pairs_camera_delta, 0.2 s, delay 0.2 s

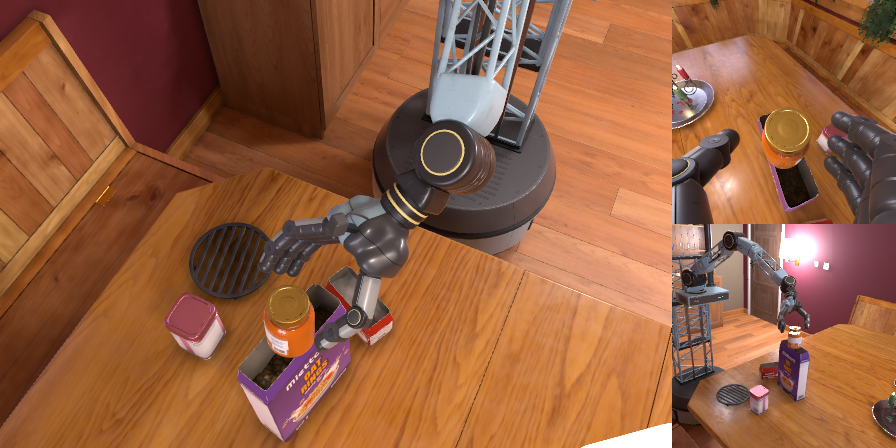R -42 102 873, -67 66 34, -48 -74 48, 105, tips 0 -65 176, 30 63 178, 0 63 178, -30 63 178. Camera 1962, -4 -52 -85

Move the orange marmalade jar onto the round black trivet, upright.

position x=-9 y=+24 z=+34 grip=-13 thumb thumb_x=+0 thumb_y=+5 thumb_z=+0 index index_x=+0 index_y=-9 index_z=+0 middle middle_x=+0 middle_y=-8 middle_z=+0 ring ring_x=+0 ring_y=-8 ring_z=+0
